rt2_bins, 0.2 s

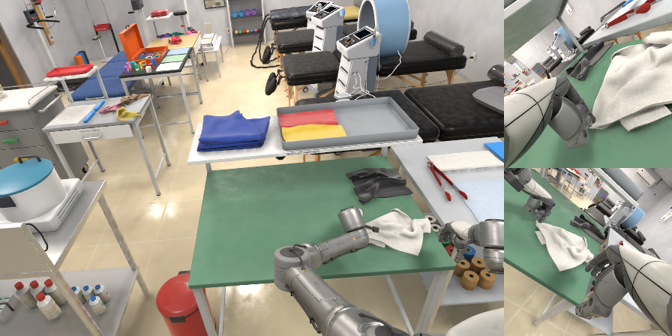R 557 -209 107, 7 0 -100, 100 -5 7, 69, tips 12 8 134, 25 93 135, 6 93 135, -11 94 131. L 777 30 17, 14 -6 -99, -90 41 -15, 0, tips 23 -48 86, 20 -44 131, 6 -47 81, -11 -44 72. Base. Camera -148 423 1028, 82 0 -57, -7 -99 -10

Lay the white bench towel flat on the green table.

0 128 128 128 128 128 128 86 128 128 128 128 128 128 128 128 128 128 128 128 118 138 128 128 128 134 255 128 128 128 128 129 127 128 128 128 128 128 128 128 128 128
